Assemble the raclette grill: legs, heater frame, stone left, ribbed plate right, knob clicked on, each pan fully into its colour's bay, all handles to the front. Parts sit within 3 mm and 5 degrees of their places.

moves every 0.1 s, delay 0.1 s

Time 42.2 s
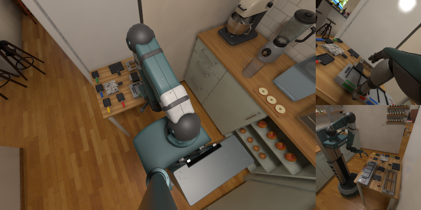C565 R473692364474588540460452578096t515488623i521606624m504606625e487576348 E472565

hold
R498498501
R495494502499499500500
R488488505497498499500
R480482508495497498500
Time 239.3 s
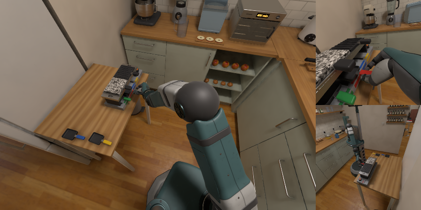C556 R464657384426563525531499595006t516531624i516558626m507545562e523560291 E533556

R483503505
R489505504500499501500
R494506502
hold
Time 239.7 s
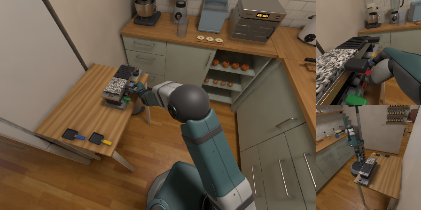C556 R458658386425562523529499596006t516531624i516558626m507545562e519564293 E533556

R499501499
R499501498
R499502498499500500500
R499501500
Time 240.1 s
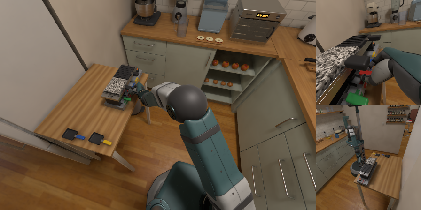C556 R457660386425562523529499596006t516531624i516558626m507545562e519565294 E533556

R500501501
hold
hold
hold
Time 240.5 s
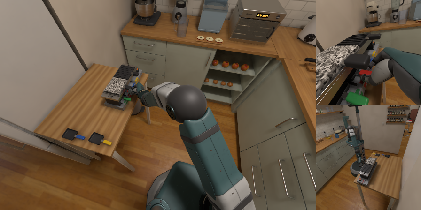C556 R457660386425562523529500596006t516531624i516558626m507545562e519565294 E533556

Rt502510497i502491497
Rt499500500i500499500
Rt500498500i500502500
Rt500496500i499504500
Rt500493500i499510500m500500502
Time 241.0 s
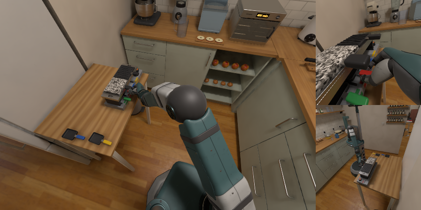C556 R457660386425562523529500596008t515529624i516560626m507545562e519565294 E533556

Rt500493500i499509499m500497504
Rt500498500m500499505
Ri500502500m500499508
hold
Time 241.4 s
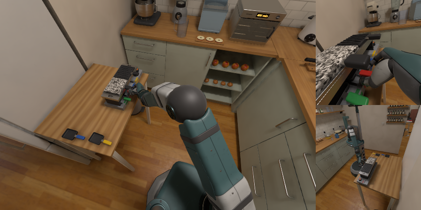C556 R457660386425562523529500596018t515523624i515569625m507543566e519565294 E533556

Rm500500505
R501499500i500499500
R502499500m499500502
hold
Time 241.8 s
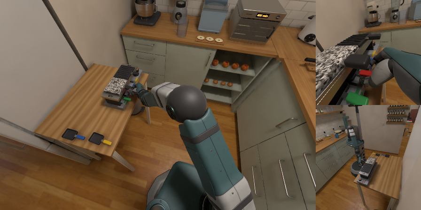C556 R457660386425562523529500596017t515524624i515570626m507543572e519565294 E533556

hold
hold
hold
R505499498500501500500
R512498496
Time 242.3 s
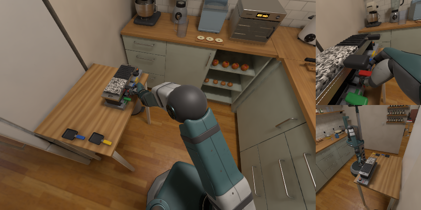C556 R457660386425562523529500596017t515524624i515569626m506543574e519565294 E533556

R520496493500502500500
R525494489500503500500t500499500i500501500
R523490481500501499500
R517486473
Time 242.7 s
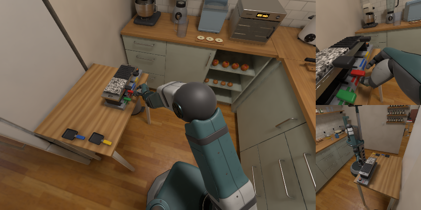C556 R466658382426562526532500595017t515524624i515570626m506543574e522561292 E533556

R514485470499499498500
R512486471
R508490477499499499500
R504493485500499499500
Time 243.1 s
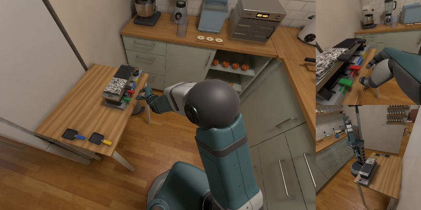C556 R472652370427564524532500595018t515524624i515570626m506543574e527551284 E533556

hold
hold
hold
R500500499
hold
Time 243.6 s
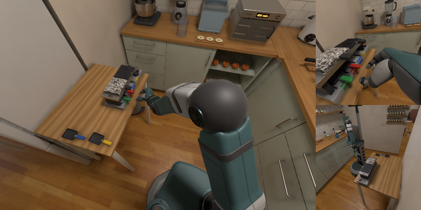C556 R473651367427564524531499595018t515524624i515570626m506543574e528548281 E533556

B495500500
B487500500
B477500499
B467500498
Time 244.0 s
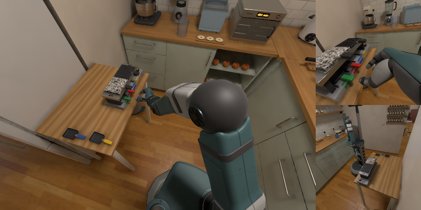C556 R473651367427564524531500595018t515524624i515570626m506543574e527548280 E533556

B459500498
B452500498
B445500498
B439500497
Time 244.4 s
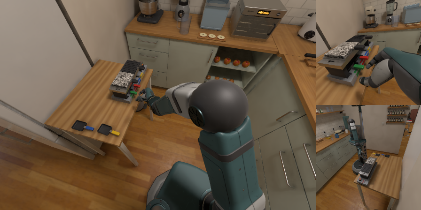C556 R473651367427564524531499595018t515524624i515570626m506543574e528548281 E533556

B436500498
B433500498
B431500498
B431500498
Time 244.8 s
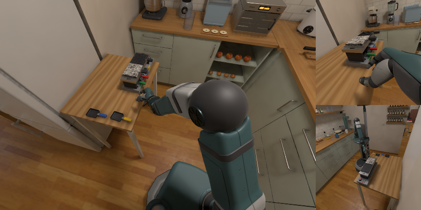C556 R473651367427564524531499595018t515524624i515570626m506543574e528548281 E533556

B432500498
B434500498
B438501498
B444501498
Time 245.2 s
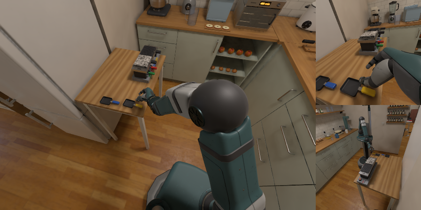C556 R473651367427564524531499595018t515524624i515570626m506543574e528548281 E533556

B450500500
B457500501
B465500500
B474500499
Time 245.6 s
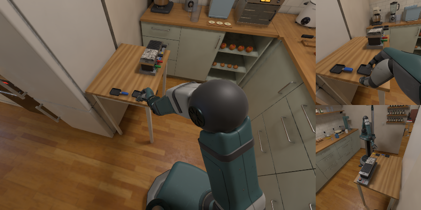C556 R473651367427564524531499595018t515524624i515570626m506543574e528548281 E533556

B484500500
B493500500
hold
hold
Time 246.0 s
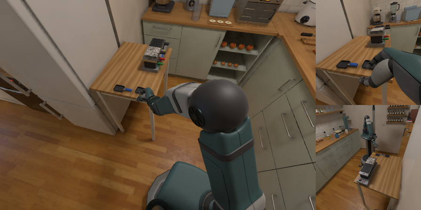C556 R473651367427564524531499595018t515524624i515570626m506543574e528548281 E533556

hold
hold
R497500504
R493501510
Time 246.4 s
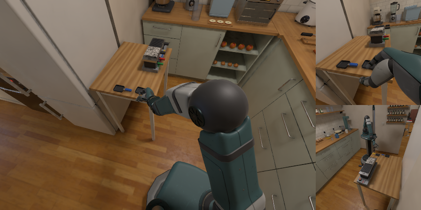C556 R473651367427564524531499595018t515524624i515570626m506543574e528548281 E533556

R486503519500499499500
R479505527
R471506536499498499500
R467506542499498499500
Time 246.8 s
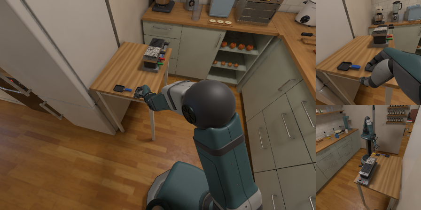C556 R467652375427565523529499596018t515524624i515570626m506543574e525553285 E533556

R467506542500498499500
R471508537
R479513528500499499500
R486519519
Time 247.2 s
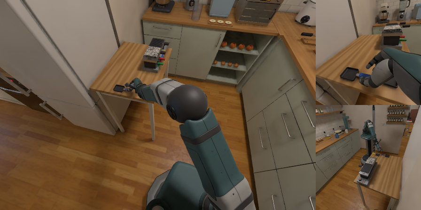C556 R453656392428566520527500596018t515524624i515570626m506543574e518566294 E533556

R493519510
R498514504
R501506501
hold
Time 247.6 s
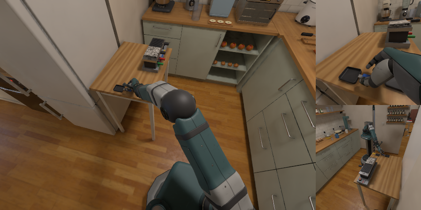C556 R449663397428567519526500597018t515524624i515570626m506543574e515575298 E533556

R501500500500500500500
hold
R500501500
R501505500
R501510500
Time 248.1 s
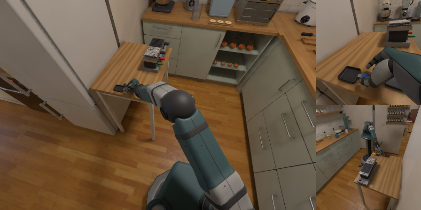C556 R449664397428567519526500597018t515524624i515570626m506543574e515576299 E533556

R501512500
R500512500
R500507500
hold
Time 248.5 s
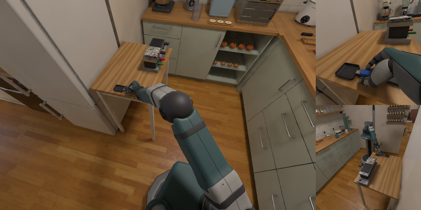C556 R449669397428567519526500597018t515524624i515570626m506543574e515579300 E533556

hold
Rt500505500i500494500
hold
Ri500494500
Rt500504500i501494500
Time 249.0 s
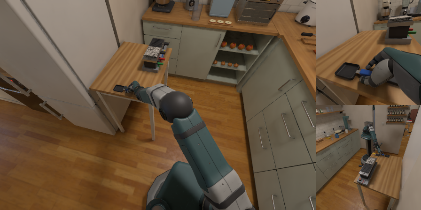C556 R449669397428567519526500597013t515527624i515567626m506543574e515579300 E533556

Rt500504500i501494500
Ri501493500
Rt500504500i500495500
Rt500506498i500492497
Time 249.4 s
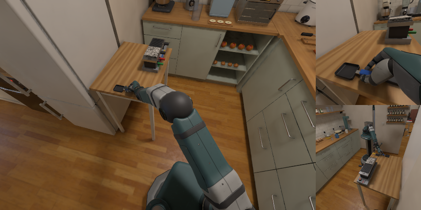C556 R449669397428567519526500597007t516530624i516561626m506543574e515579300 E533556

Rt501514495i502486494m500500497
Rt502520493i504481492
Ri503482493
Rm501500497
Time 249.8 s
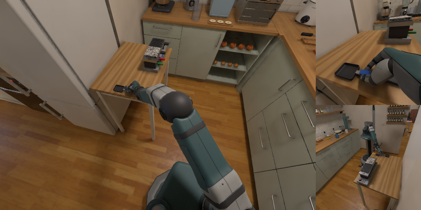C556 R449669397428567519526500597005t516531624i517559625m506543572e515579300 E533556

Rm501500497
Ri503481493m500500497
Rm500500497
R500497500
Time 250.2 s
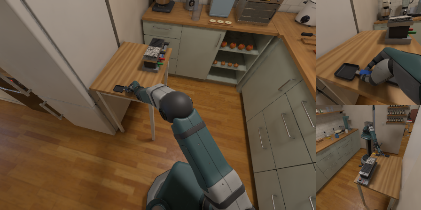C556 R449669397428567519526500597005t515531624i516559625m507543568e515579300 E533556

R500492500m500500497
R503487499500501501500
R507485498
R517486497500502500500m500501498
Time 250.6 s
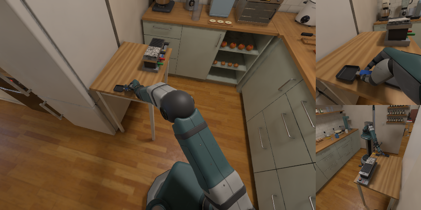C556 R450665397428566520527500596005t515531624i516559626m507544565e515577299 E533556

R529488495500503500500
R542490491500505500500
R552490487500507501500
R557489483500508501500
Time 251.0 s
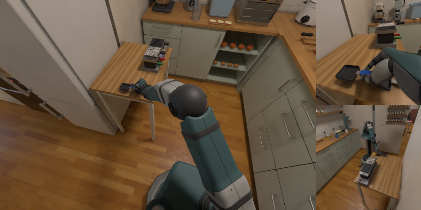C556 R464660394429566524533500595005t515531624i516559626m507545563e521568297 E533556

R559488480500508501500
R558487479500508500500
R555488478500508500500
R549489478500507500500
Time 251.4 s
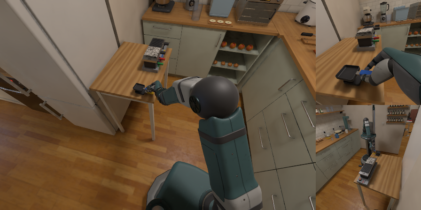C556 R489655386432565533543500590005t515531624i516559626m507545563e531556291 E533556

R541491480500506500500
R531493484500505500500
R520496490500503500500
R510498495500502500500
